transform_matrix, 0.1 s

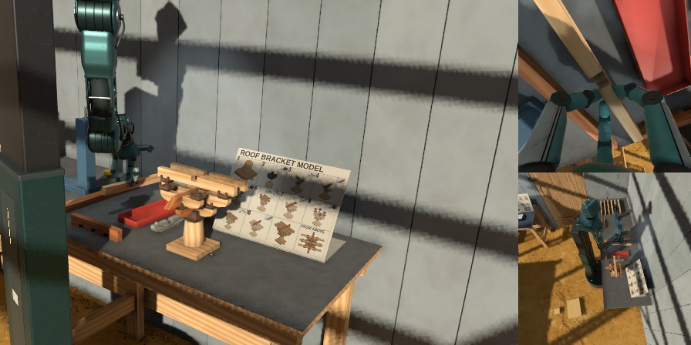R 308 302 103, 0 0 -100, -71 -71 0, 17, tips 0 -14 150, 22 13 153, -11 6 150. Base. Camera -496 -1319 696, 64 71 -29, 75 -65 7
matrix: 0.709 -0.705 0.001 0.308 -0.705 -0.709 0.002 0.302 -0.001 -0.003 -1.000 0.103; gripper: 0.017; thumb: 0.000 -0.014 0.150; index: 0.022 0.013 0.153; middle: -0.011 0.006 0.150
base: 0.000 0.000 0.000

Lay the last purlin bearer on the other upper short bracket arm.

matrix: 0.709 -0.705 0.005 0.306 -0.705 -0.709 0.003 0.301 0.001 -0.005 -1.000 0.104; gripper: 0.002; thumb: 0.000 -0.010 0.148; index: 0.007 0.003 0.145; middle: -0.002 0.001 0.145
base: -0.022 0.000 -0.046
